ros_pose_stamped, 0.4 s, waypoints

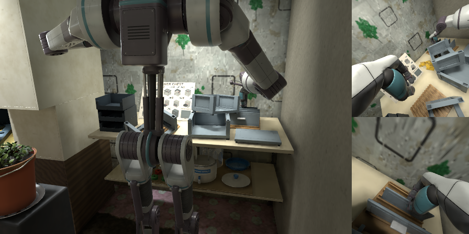R 866 -320 856, -1 0 -100, 100 -4 -1, 0, tips 21 49 153, 29 68 154, 6 68 154. L 531 181 1145, 0 -2 -100, -94 35 -1, 7, tips 22 -45 152, 30 -74 154, 6 -72 154. Base. Camera -859 -310 1253, 93 26 -27, 26 -96 -3
right_pose: {position: {x: 0.8661, y: -0.3203, z: 0.8556}, orientation: {x: -0.722, y: -0.692, z: 0.004, w: 0.004}}
right_gripper: {position: 0.0000}
right_thumb: {thumb_x: 0.0215, thumb_y: 0.0486, thumb_z: 0.1526}
right_index: {index_x: 0.0291, index_y: 0.0680, index_z: 0.1542}
right_middle: {middle_x: 0.0062, middle_y: 0.0683, middle_z: 0.1543}
left_pose: {position: {x: 0.5315, y: 0.1812, z: 1.1453}, orientation: {x: 0.570, y: -0.822, z: 0.010, w: 0.004}}
left_gripper: {position: 0.0068}
left_thumb: {thumb_x: 0.0216, thumb_y: -0.0455, thumb_z: 0.1517}
left_index: {index_x: 0.0298, index_y: -0.0737, index_z: 0.1539}
left_middle: {middle_x: 0.0060, middle_y: -0.0717, middle_z: 0.1541}
base: {forward: 0.0000, left: 0.0000, turn_left: 0.000}

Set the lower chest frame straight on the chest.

right_pose: {position: {x: 0.8661, y: -0.3206, z: 0.8562}, orientation: {x: -0.722, y: -0.692, z: 0.004, w: 0.004}}
right_thumb: {thumb_x: 0.0246, thumb_y: 0.0725, thumb_z: 0.1431}
right_index: {index_x: 0.0296, index_y: 0.0529, index_z: 0.1484}
right_middle: {middle_x: 0.0068, middle_y: 0.0600, middle_z: 0.1507}
left_pose: {position: {x: 0.5313, y: 0.1863, z: 1.1453}, orientation: {x: 0.570, y: -0.821, z: 0.009, w: 0.005}}
left_gripper: {position: 0.0000}
left_thumb: {thumb_x: 0.0211, thumb_y: -0.0497, thumb_z: 0.1533}
left_index: {index_x: 0.0298, index_y: -0.0677, index_z: 0.1544}
left_middle: {middle_x: 0.0059, middle_y: -0.0645, middle_z: 0.1548}
base: {forward: 0.0000, left: -0.0001, turn_left: 0.000}
